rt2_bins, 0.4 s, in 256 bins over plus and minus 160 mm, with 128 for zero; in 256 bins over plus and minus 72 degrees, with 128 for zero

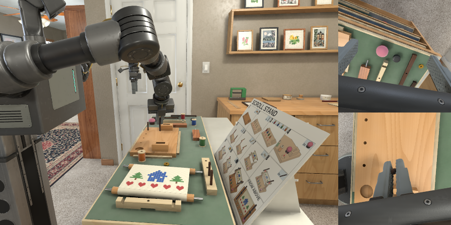R 492 95 148, -6 49 -87, 99 11 0, 7. L 336 488 243, 0 0 -100, 0 100 0, 110. Base. Camera 490 -741 399, 5 97 -24, 100 -6 -1

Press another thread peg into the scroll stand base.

0 89 182 112 128 128 128 255 128 128 128 128 128 128 0 128 128 128
